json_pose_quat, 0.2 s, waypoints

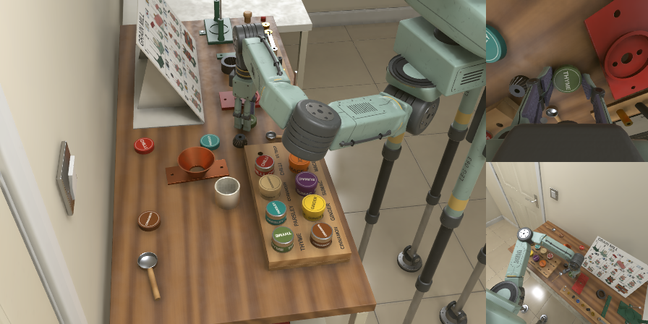R 530 -261 870, 0 -1 -100, -71 -70 1, 51. Base. Camera 999 794 1817, -29 -66 -70, -92 39 1
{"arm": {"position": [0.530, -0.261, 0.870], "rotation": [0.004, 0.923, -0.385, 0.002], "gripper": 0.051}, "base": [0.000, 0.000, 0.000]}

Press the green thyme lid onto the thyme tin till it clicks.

{"arm": {"position": [0.530, -0.260, 0.875], "rotation": [0.005, 0.923, -0.384, 0.003], "gripper": 0.040}, "base": [0.000, 0.000, -0.001]}
